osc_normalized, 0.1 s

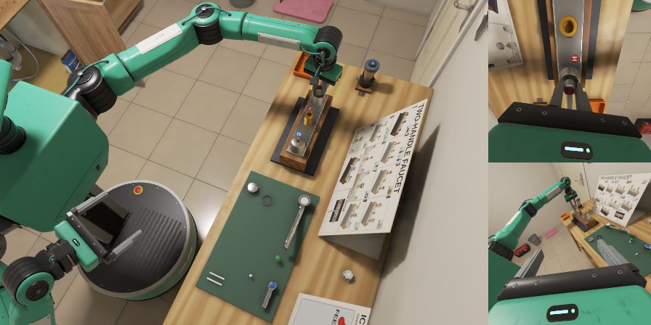R 388 -54 1181, 27 90 -35, 91 -36 -23, 110. L 660 616 951, 1 0 -100, -98 20 -1, 23. Base. Camera 798 -145 1937, -24 38 -90, 91 40 -7

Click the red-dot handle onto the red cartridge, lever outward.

[0.000, 0.000, 0.000, 0.000, 0.000, 0.000, -1.00, 0.000, 0.002, -0.013, 0.000, 0.000, 0.000, 1.00, 0.000, 0.000, 0.000]
